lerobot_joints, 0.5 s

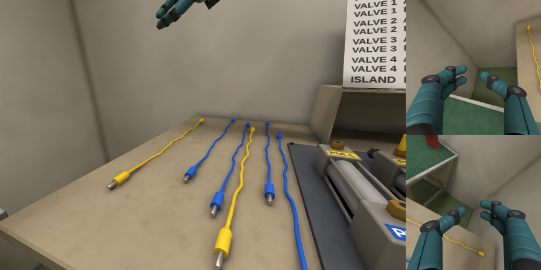R joints 112 80 -75 96 111 -36 46, 652 -150 323, 59 63 -51, 79 -34 51, 25, tips 0 -22 145, 12 20 146, -12 20 146. L joints 75 50 -9 130 44 -102 99, 554 171 330, 84 -20 -50, -46 -74 -49, 24, tips 0 21 145, 12 -20 147, -12 -20 146. Torso joints 420. Base. Head -25 20. Camera 186 -39 193, 85 -40 -34, -42 -91 0
{"right_j1.pos": 111.6, "right_j2.pos": 80.0, "right_j3.pos": -75.0, "right_j4.pos": 96.4, "right_j5.pos": 110.8, "right_j6.pos": -35.5, "right_j7.pos": 46.4, "right_grip.pos": 19, "right_thumb_x.pos": 0.0, "right_thumb_y.pos": -21.5, "right_thumb_z.pos": 145.2, "right_index_x.pos": 11.5, "right_index_y.pos": 20.0, "right_index_z.pos": 146.4, "right_middle_x.pos": -11.5, "right_middle_y.pos": 20.2, "right_middle_z.pos": 146.4, "left_j1.pos": 74.7, "left_j2.pos": 50.5, "left_j3.pos": -9.4, "left_j4.pos": 130.3, "left_j5.pos": 44.4, "left_j6.pos": -102.5, "left_j7.pos": 98.5, "left_grip.pos": 19, "left_thumb_x.pos": 0.0, "left_thumb_y.pos": 21.2, "left_thumb_z.pos": 145.1, "left_index_x.pos": 11.5, "left_index_y.pos": -20.0, "left_index_z.pos": 146.5, "left_middle_x.pos": -11.5, "left_middle_y.pos": -19.9, "left_middle_z.pos": 146.4, "t1.pos": 420.5, "forward.pos": 0.0, "left.pos": 0.0, "turn_left.pos": 0.0, "pan.pos": -24.9, "tilt.pos": 19.9}

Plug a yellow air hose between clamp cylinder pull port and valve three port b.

{"right_j1.pos": 106.6, "right_j2.pos": 80.5, "right_j3.pos": -71.8, "right_j4.pos": 84.4, "right_j5.pos": 122.5, "right_j6.pos": -56.6, "right_j7.pos": 14.8, "right_grip.pos": 19, "right_thumb_x.pos": 0.0, "right_thumb_y.pos": -22.2, "right_thumb_z.pos": 145.3, "right_index_x.pos": 11.5, "right_index_y.pos": 21.0, "right_index_z.pos": 146.5, "right_middle_x.pos": -11.5, "right_middle_y.pos": 20.1, "right_middle_z.pos": 146.4, "left_j1.pos": 92.6, "left_j2.pos": 52.0, "left_j3.pos": -35.6, "left_j4.pos": 133.1, "left_j5.pos": 58.9, "left_j6.pos": -108.1, "left_j7.pos": 126.7, "left_grip.pos": 19, "left_thumb_x.pos": 0.0, "left_thumb_y.pos": 21.6, "left_thumb_z.pos": 145.3, "left_index_x.pos": 11.5, "left_index_y.pos": -20.0, "left_index_z.pos": 146.5, "left_middle_x.pos": -11.5, "left_middle_y.pos": -20.3, "left_middle_z.pos": 146.7, "t1.pos": 419.1, "forward.pos": -0.1, "left.pos": 0.0, "turn_left.pos": 0.0, "pan.pos": -24.9, "tilt.pos": 19.9}
